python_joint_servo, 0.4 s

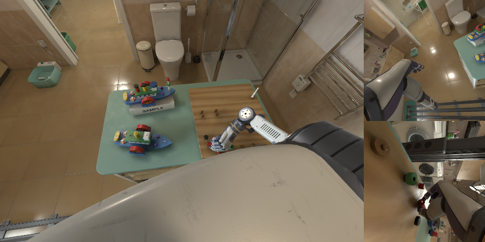R joints -22 43 -2 99 96 -86 -166, 282 -266 24, 39 59 -71, -84 55 0, 8, tips 15 28 124, 16 60 125, 6 43 73, -10 40 64, -21 40 58. L joints -49 78 99 113 95 -103 11, 338 506 532, 0 0 -100, -100 0 0, 96, tips 15 12 123, 21 -106 124, 4 -106 125, -13 -107 122, -28 -104 102. Torso joints 872. Base. Head -23 60. Camera 111 -26 707, 46 -19 -87, -39 -92 0
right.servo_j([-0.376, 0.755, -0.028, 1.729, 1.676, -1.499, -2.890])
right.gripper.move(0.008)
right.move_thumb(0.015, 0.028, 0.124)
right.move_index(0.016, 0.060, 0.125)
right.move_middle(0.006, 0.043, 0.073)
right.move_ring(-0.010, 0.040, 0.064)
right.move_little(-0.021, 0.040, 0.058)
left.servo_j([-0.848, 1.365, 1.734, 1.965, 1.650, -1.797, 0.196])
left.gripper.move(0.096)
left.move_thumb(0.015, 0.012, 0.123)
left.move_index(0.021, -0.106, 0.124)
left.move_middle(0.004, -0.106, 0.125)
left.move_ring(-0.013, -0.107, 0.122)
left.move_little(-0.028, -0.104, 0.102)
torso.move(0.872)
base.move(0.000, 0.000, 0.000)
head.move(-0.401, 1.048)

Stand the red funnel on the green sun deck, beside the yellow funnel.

right.servo_j([-0.411, 0.787, 0.014, 1.822, 1.693, -1.495, -2.797])
right.gripper.move(0.000)
right.move_thumb(0.017, 0.045, 0.120)
right.move_index(0.018, 0.045, 0.121)
right.move_middle(0.006, 0.043, 0.069)
right.move_ring(-0.010, 0.040, 0.061)
right.move_little(-0.020, 0.041, 0.055)
head.move(-0.399, 1.048)
